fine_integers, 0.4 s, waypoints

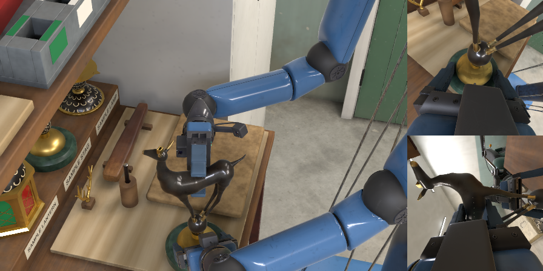R 524 39 238, 28 96 0, 1 -1 -100, 48. L 525 58 58, 0 -79 -61, -100 0 0, 94. Base. Camera 741 825 1118, -20 -70 -68, -96 27 1
52416,3884,23758,-15643,2134,-2268,4795,52455,5765,5836,16760,-16694,8278,9357,0,0,0

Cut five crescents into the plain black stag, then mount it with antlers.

52464,3982,23826,-15646,2114,-2276,3805,52559,5834,5806,16761,-16693,8276,9357,-15,8,3
